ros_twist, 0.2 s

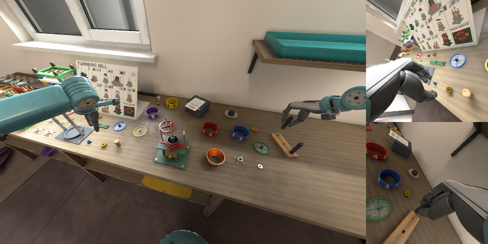R 554 -471 136, 1 0 -100, 97 26 1, 7, tips 15 34 125, 25 56 126, 6 56 125. L 521 376 146, -15 14 -98, -71 -71 0, 33, tips 15 -23 125, 24 -70 125, 7 -71 125. Base. Head 0 45. Camera 166 0 524, 71 0 -71, 0 -100 0

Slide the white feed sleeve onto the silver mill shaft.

right_twist: {linear: {x: -0.058, y: 0.113, z: 0.091}, angular: {x: -0.01, y: 0.04, z: 0.07}}
right_gripper: {position: 0.000}
right_thumb: {thumb_x: 0.000, thumb_y: 0.000, thumb_z: -0.005}
right_index: {index_x: -0.001, index_y: -0.007, index_z: -0.003}
right_middle: {middle_x: 0.001, middle_y: -0.006, middle_z: 0.002}
left_twist: {linear: {x: 0.000, y: 0.000, z: 0.000}, angular: {x: 0.00, y: 0.00, z: 0.00}}
left_gripper: {position: 0.033}
left_thumb: {thumb_x: 0.000, thumb_y: 0.000, thumb_z: 0.000}
left_index: {index_x: 0.000, index_y: 0.000, index_z: 0.000}
left_middle: {middle_x: 0.000, middle_y: 0.000, middle_z: 0.000}
cmd_vel: {linear: {x: 0.000, y: 0.000}, angular: {z: 0.00}}
head: {pan: 0.00, tilt: 0.00}
